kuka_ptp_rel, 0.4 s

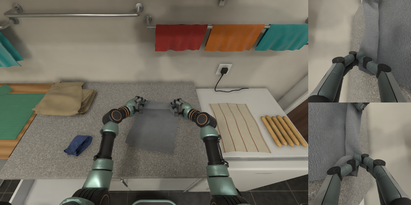R joints 5 -2 92 43 -45 -35, 625 -110 221, 76 50 -42, 49 0 87, 0, tips 0 -5 143, 12 -7 143, -12 6 147. L joints 9 -8 86 39 -44 -38, 642 63 221, 75 -52 -41, -48 0 -88, 0, tips 0 4 144, 12 3 144, -12 -6 147. Torso joints 841. Base. Head 0 50. Camera 130 0 837, 64 0 -77, 0 -100 0

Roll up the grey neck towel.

R: PTP_REL {A1 -1.78, A2 0.04, A3 -5.68, A4 19.91, A5 10.80, A6 -24.76}
L: PTP_REL {A1 -3.07, A2 0.34, A3 -3.59, A4 17.99, A5 10.80, A6 -22.68}
L: GRIP(0.2)
